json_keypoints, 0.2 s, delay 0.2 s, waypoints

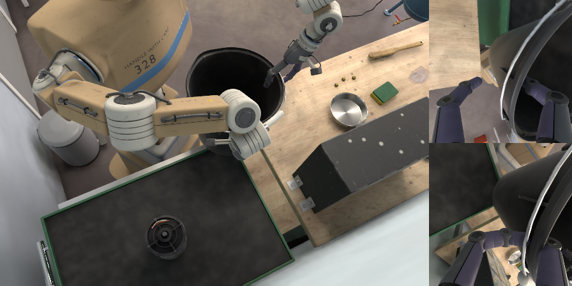R 434 -108 252, -19 29 -94, -52 78 34, 0, tips 0 28 109, 0 36 148. L 436 130 261, -19 -35 -92, -43 -81 40, 61, tips 0 39 146, 0 -38 147. Camera 532 -463 1089, -16 36 -92, 85 53 5
{"right": {"points": [456.6, -142.9, 364.6, 439.4, -116.2, 248.5, 429.1, -100.5, 255.3], "thumb": [0.0, 27.6, 108.9], "index": [0.0, 36.4, 147.9]}, "left": {"points": [458.8, 172.3, 370.9, 418.5, 97.6, 277.0, 453.6, 162.6, 244.8], "thumb": [0.0, 38.9, 146.4], "index": [0.0, -38.3, 146.6]}}

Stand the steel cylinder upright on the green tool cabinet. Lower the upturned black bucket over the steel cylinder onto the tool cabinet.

{"right": {"points": [457.2, -144.4, 365.3, 439.1, -116.1, 249.6, 428.8, -100.6, 256.8], "thumb": [0.0, 34.7, 98.2], "index": [0.0, 16.0, 145.6]}, "left": {"points": [459.9, 175.7, 411.7, 420.2, 101.6, 317.2, 455.2, 166.7, 285.6], "thumb": [0.0, 38.4, 146.3], "index": [0.0, -39.8, 146.2]}}
